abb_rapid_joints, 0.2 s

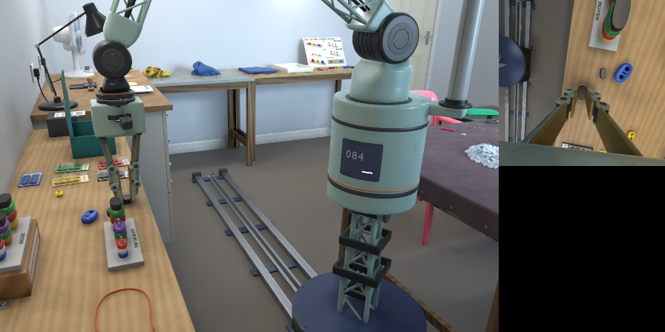R joints 34 50 105 0 24 -92, 664 -433 32, 0 0 -100, 84 -54 0, 20. Torso joints 222. Base. Camera 1313 403 485, -77 -53 -35, -57 82 0
MoveAbsJ [34.4,50.4,105.1,0.1,24.2,-91.6], vmax, fine, tool0;
g_MoveTo 20.4;
Set_torso [222.3];
Set_base [0.0,0.0,0.0];

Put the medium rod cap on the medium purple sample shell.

MoveAbsJ [33.8,47.9,104.9,0.0,27.0,-90.9], vmax, fine, tool0;
g_MoveTo 11.7;
Set_base [0.1,-0.1,0.0];
